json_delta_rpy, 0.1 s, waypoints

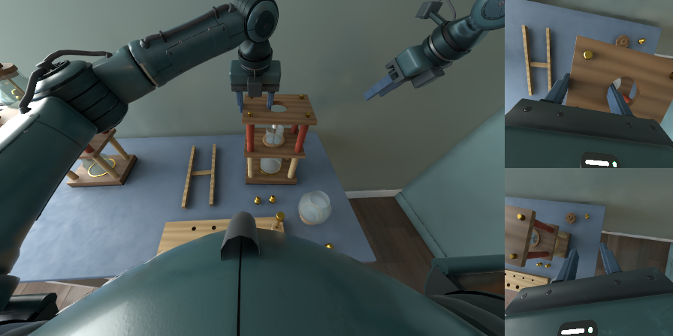R 518 -347 324, 47 18 -86, 35 -94 0, 40. L 538 -34 279, 26 -3 -96, -8 -100 1, 65. Base. Head -3 50. Camera 106 -4 532, 64 -3 -77, -5 -100 0

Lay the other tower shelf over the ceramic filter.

{"right": {"position": {"x": -0.1, "y": 0.0, "z": 0.1}, "rotation": {"roll": -0.1, "pitch": -0.1, "yaw": 0.6}}, "left": {"position": {"x": 0.0, "y": 0.0, "z": -3.0}, "rotation": {"roll": -0.2, "pitch": -0.1, "yaw": 0.0}, "grip": 0.53}, "base": {"forward": 0.4, "left": 0.6, "turn_left": 0.0}, "head": {"pan": 0.2, "tilt": 0.0}}
